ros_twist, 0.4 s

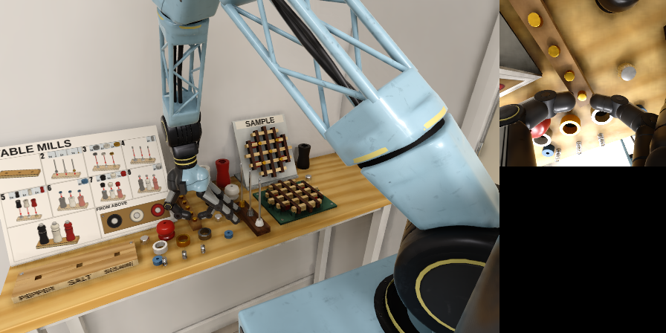R 642 201 31, -1 -3 -100, -42 -91 4, 18, tips 0 -22 158, 30 122 160, 0 20 160, -30 124 157. Base. Camera -73 313 547, 83 -34 -44, -38 -93 -1

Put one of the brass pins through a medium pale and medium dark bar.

twist: {linear: {x: 0.000, y: 0.000, z: -0.010}, angular: {x: 0.00, y: 0.00, z: 0.00}}
gripper: {position: 0.013}
thumb: {thumb_x: 0.000, thumb_y: 0.010, thumb_z: -0.001}
index: {index_x: 0.000, index_y: 0.000, index_z: 0.000}
middle: {middle_x: 0.000, middle_y: -0.011, middle_z: 0.000}
ring: {ring_x: 0.000, ring_y: 0.000, ring_z: 0.000}
cmd_vel: {linear: {x: 0.000, y: 0.000}, angular: {z: 0.000}}
